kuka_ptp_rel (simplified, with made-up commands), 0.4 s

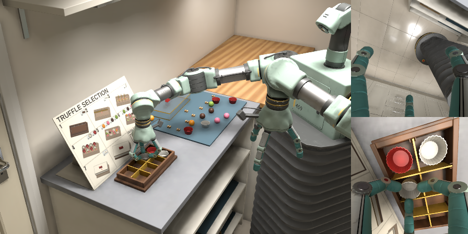R joints 75 32 -73 60 -141 111 87, 625 -288 886, 0 0 -100, 13 99 0, 33, tips 0 -25 132, 21 12 132, -22 11 133. L joints 114 43 -85 113 -111 128 -62, 409 193 1158, 0 0 -100, 0 -100 0, 142, tips 0 82 147, 71 -41 147, -71 -41 147. Torso joints 380. Base. Camera 1008 903 1786, -35 -79 -50, -92 40 0

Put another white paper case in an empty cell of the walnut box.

R: PTP_REL {A1 -0.04, A2 0.03, A3 0.07, A4 0.02, A5 -0.05, A6 0.07, A7 0.42}
R: GRIP(18.5)
R: SET_index({index_x 1.1, index_y -0.4, index_z 0.4})
R: SET_middle({middle_x 1.3, middle_y 1.1, middle_z -0.5})
